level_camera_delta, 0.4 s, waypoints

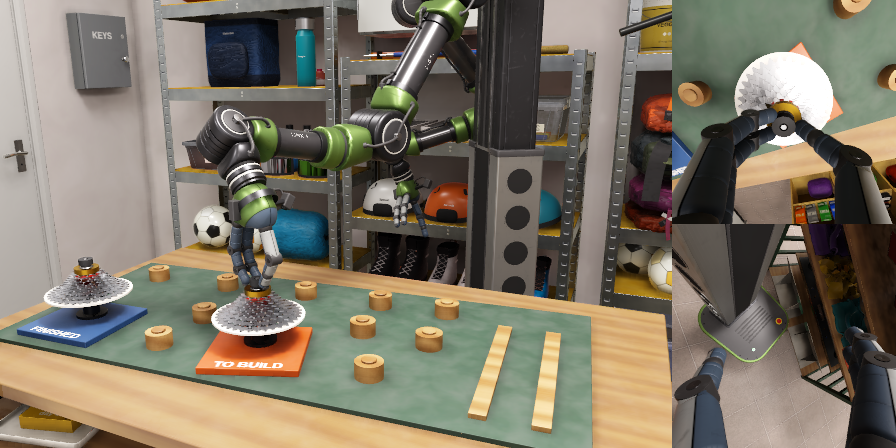R 218 443 1702, 8 82 -56, -58 -42 -70, 126, tips 0 -75 146, 12 74 147, -12 74 147. L -135 319 922, 0 100 0, 67 1 -74, 19, tips 0 20 145, 12 -16 146, -12 -16 146. Base. Camera 1352, 0 24 97, 100 2 0

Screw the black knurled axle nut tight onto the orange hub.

R500500500500500500500i500500500m500500500 L500500500500616500485t500494498i500504499m500503499 B500500500
